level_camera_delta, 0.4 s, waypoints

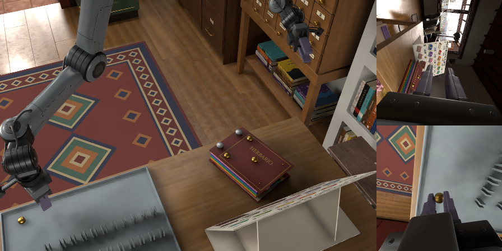R -451 1009 627, -1 100 -1, 71 0 -71, 20. L 407 855 1124, 9 8 -99, -9 -99 -9, 29. Base. Camera 1081, -1 73 68, 100 2 0

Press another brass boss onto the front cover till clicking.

R576464508501485500480 L500500500500500500500 B500500500
